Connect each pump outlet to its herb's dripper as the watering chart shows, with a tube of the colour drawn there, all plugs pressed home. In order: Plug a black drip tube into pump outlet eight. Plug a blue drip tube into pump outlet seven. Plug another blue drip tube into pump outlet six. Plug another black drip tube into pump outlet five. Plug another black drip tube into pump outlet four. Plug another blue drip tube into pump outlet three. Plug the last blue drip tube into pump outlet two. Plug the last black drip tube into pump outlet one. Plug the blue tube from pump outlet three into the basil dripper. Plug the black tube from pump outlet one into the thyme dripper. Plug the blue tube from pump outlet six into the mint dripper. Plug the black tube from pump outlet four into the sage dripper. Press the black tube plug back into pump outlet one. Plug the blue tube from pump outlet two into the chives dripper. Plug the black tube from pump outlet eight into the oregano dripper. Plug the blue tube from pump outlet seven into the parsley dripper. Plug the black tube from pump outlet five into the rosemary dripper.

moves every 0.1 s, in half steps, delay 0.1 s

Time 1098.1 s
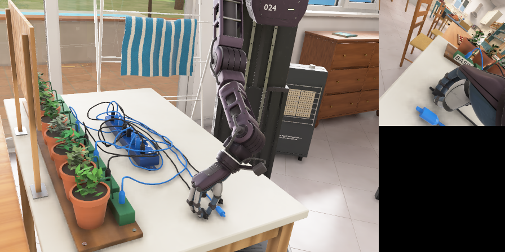C524 R521632426499599487407494464010t513529604i520551605m505551605r492533552l483533547e533562502

Rr500500498l500500498
Ri499493498r500500498l500500498
hold
R500498502t501514495r500500498l500500498
R500490502
R500478504t501511496i499494498m499495498r500501498l500501499
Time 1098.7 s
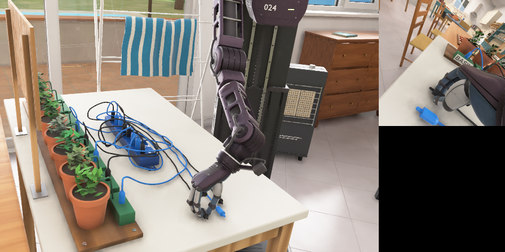C524 R521632426499599487407494464009t512529604i520551605m505551605r492533549l482533544e532562502

R500462506t501509497i499495498m500496498
R500452508
R498448508t501510497m500495498r499501499l500501499
R500458508t501512496i500494498
R502476504t501513496m499494498
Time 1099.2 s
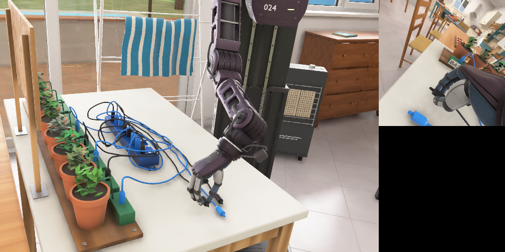C524 R520622428499599487407494464010t512529604i519551605m506551604r492535548l482535543e530566508

Rt501514495i499493498m499493497r500501499
R502498500t501509497i499496499m500495498
Ri499495499
Rr500501500
hold
